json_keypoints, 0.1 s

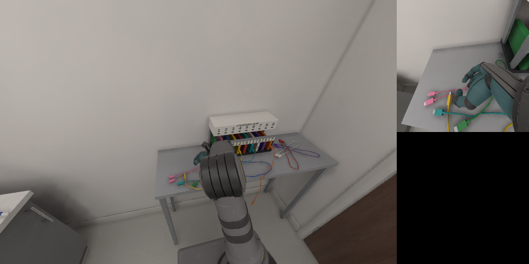R 500 67 948, -12 80 -59, 88 -19 -44, 10, tips 14 23 90, 15 56 92, 5 36 63. Base. Camera 25 141 1503, 79 -17 -59, -21 -98 0
{"arm": {"points": [514.3, -28.9, 1018.1, 486.7, 70.0, 954.2, 513.1, 64.2, 940.9], "thumb": [14.3, 23.3, 90.4], "index": [14.8, 56.0, 91.6], "middle": [5.0, 36.2, 62.5]}, "base": [0.0, 0.0, 0.000]}

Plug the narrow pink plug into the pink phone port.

{"arm": {"points": [518.8, 20.8, 1022.0, 487.0, 104.1, 940.3, 516.5, 102.6, 932.9], "thumb": [14.1, 23.0, 90.3], "index": [14.3, 55.3, 91.5], "middle": [4.9, 36.3, 63.0]}}
